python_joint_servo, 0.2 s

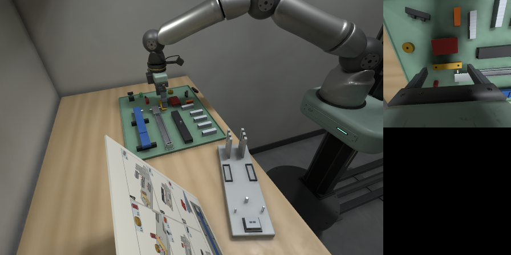R joints 25 59 0 55 0 65 -23, 665 -289 41, 0 0 -100, 3 100 0, 100. Torso joints 487. Camera 801 447 469, -26 -74 -62, -94 35 -2
arm.servo_j([0.438, 1.032, 0.009, 0.968, -0.005, 1.140, -0.405])
arm.gripper.move(0.100)
torso.move(0.487)

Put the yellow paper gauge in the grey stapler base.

arm.servo_j([0.438, 1.046, 0.008, 0.969, -0.005, 1.125, -0.405])
